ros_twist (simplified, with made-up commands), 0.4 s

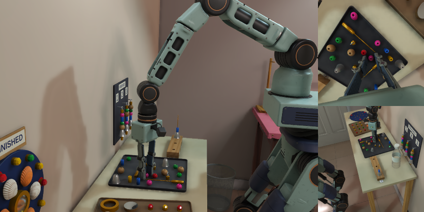R 518 190 27, 0 0 -100, 50 87 0, 27. Base. Camera 341 1151 499, 14 -96 -24, -99 -15 4

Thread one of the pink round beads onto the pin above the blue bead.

twist: {linear: {x: 0.001, y: 0.000, z: -0.001}, angular: {x: 0.00, y: 0.00, z: 0.00}}
gripper: {position: 0.000}
cmd_vel: {linear: {x: 0.000, y: 0.000}, angular: {z: 0.000}}
